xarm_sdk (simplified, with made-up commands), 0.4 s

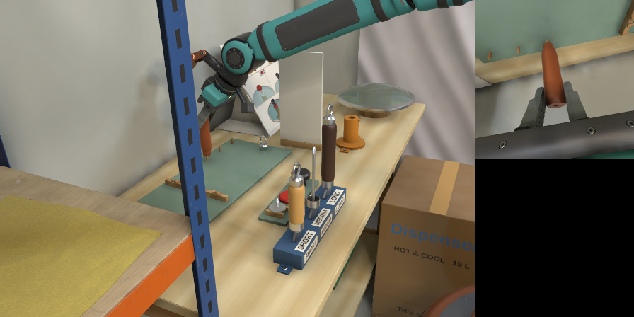R 839 204 126, 58 15 -80, -25 97 0, 28. Camera -19 897 545, 66 -61 -44, -70 -71 -6
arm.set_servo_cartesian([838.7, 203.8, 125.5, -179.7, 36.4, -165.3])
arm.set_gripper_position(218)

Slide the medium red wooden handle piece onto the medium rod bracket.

arm.set_servo_cartesian([769.1, 215.3, 186.0, -180.2, 36.6, -166.1])
arm.set_gripper_position(3)
